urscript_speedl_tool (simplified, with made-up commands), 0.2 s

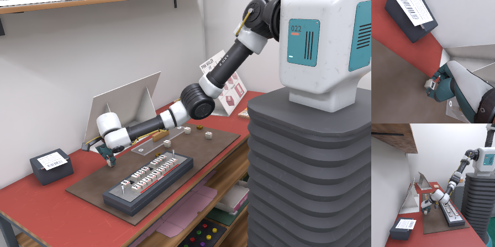R -341 601 1065, 18 97 19, -73 0 69, 11, tips 15 28 124, 15 66 125, 7 44 74, -10 40 67, -21 39 60. Base. Camera 637, -3 40 92, 100 7 0

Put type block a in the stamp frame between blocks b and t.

speedl(in_tool([0.000, 0.000, 0.000, 0.00, 0.00, 0.00]), a=5)
rq_move(255)
set_thumb([0.004, 0.057, -0.019])
set_index([0.009, -0.053, -0.019])
set_middle([0.000, 0.000, -0.016])
set_ring([0.000, 0.000, -0.010])
set_little([-0.001, 0.000, -0.010])
set_base([0.000, 0.000, 0.00])
